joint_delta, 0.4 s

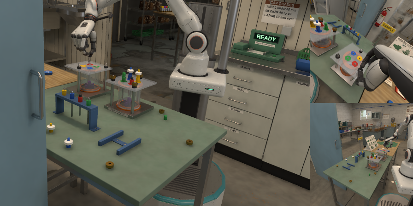R joints 92 34 85 17 83 -120, 177 -568 179, 3 17 -99, 98 -18 0, 5, tips 24 47 155, 26 81 157, 9 64 89, -15 61 80, -31 59 73. Torso joints 540. Base. Camera 1745 91 611, -92 -16 -37, -21 97 11

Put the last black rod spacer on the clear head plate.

R498501497498494497495t501504497i501496498m500499500r500501500l501499501 B500500500
